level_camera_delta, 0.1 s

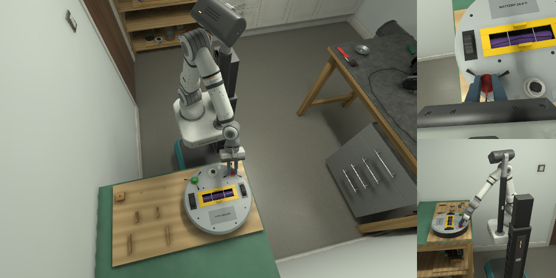R 107 952 343, 7 84 -53, -99 -1 -14, 20. Base. Camera 1930, -1 88 48, 100 1 0

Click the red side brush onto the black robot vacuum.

R500498500500500500516
